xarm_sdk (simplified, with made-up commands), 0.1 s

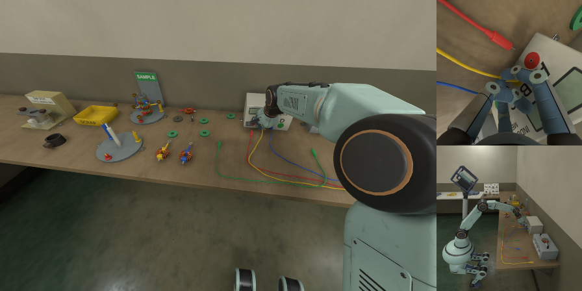R 687 99 854, 51 1 -86, 86 1 51, 22, tips 0 27 97, 9 -12 135, -8 -12 135. Base. Camera 97 222 1280, 70 11 -70, 15 -99 0
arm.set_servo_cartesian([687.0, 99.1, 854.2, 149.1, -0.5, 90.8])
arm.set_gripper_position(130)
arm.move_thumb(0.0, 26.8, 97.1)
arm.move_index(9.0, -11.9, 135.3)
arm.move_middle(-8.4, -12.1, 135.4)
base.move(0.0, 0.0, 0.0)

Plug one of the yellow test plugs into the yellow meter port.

arm.set_servo_cartesian([700.6, 99.9, 852.7, 148.5, -0.5, 90.8])
arm.set_gripper_position(60)
arm.move_thumb(0.0, 26.7, 97.6)
arm.move_index(2.2, -0.1, 137.7)
arm.move_middle(-1.3, 0.2, 138.1)
base.move(0.2, 0.0, 0.0)
